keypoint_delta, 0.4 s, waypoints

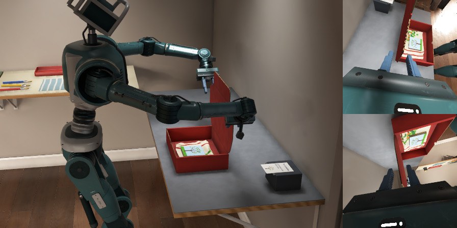R 250 755 1735, -12 64 76, -99 0 -15, 36. L 189 757 2163, 12 65 -75, -99 0 -15, 36. Base. Camera 996, 0 38 93, 100 1 0

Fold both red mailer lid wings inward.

R498513513500500500500500500 L504513486499499500499499500 B500500500
